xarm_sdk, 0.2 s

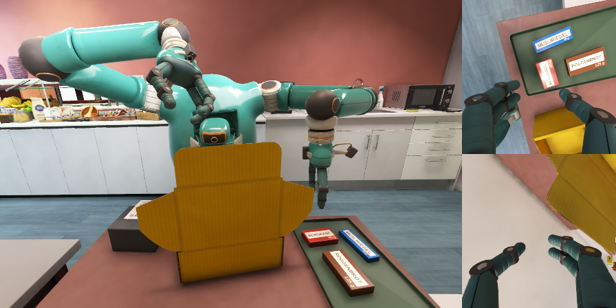R 535 -83 1181, 80 9 -60, -43 78 -45, 36, tips 0 -30 146, 12 23 147, -12 23 147. L 440 240 933, 2 7 -100, 92 -40 -1, 62, tips 0 41 146, 12 -38 147, -12 -38 147. Base. Camera 889 -68 1212, -94 15 -31, 17 99 -3
right.set_servo_cartesian([535.2, -83.1, 1181.0, -143.2, 41.5, -124.9])
right.set_gripper_position(242)
right.move_thumb(0.0, -30.4, 145.7)
right.move_index(11.5, 22.6, 146.6)
right.move_middle(-11.5, 22.6, 146.6)
left.set_servo_cartesian([439.9, 240.1, 933.0, -179.2, -4.0, 66.5])
left.set_gripper_position(419)
left.move_thumb(0.0, 41.3, 145.5)
left.move_index(11.5, -37.9, 146.8)
left.move_middle(-11.5, -37.9, 146.8)
base.move(0.0, 0.0, 0.0)

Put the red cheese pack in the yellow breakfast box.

right.set_servo_cartesian([539.0, -88.1, 1184.7, -134.0, 43.2, -112.8])
right.set_gripper_position(185)
right.move_thumb(0.0, -23.4, 144.7)
right.move_index(11.5, 18.1, 145.6)
right.move_middle(-11.5, 18.1, 145.6)
left.set_servo_cartesian([455.0, 232.6, 899.7, -179.6, -4.6, 76.0])
left.set_gripper_position(416)
left.move_thumb(0.0, 39.8, 145.4)
left.move_index(11.5, -38.9, 146.9)
left.move_middle(-11.5, -38.9, 146.9)
base.move(-0.1, -0.2, 0.0)
